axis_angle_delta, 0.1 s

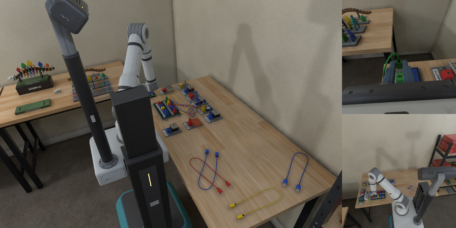R 570 -229 97, 89 -1 -46, -1 -100 0, 16. Base. Camera -868 101 910, 76 -27 -60, -38 -92 -7

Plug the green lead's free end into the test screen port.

position: -0.1 0.1 -1.3; rotation: -0.10 -0.98 0.16 3.0; gripper: 0.0
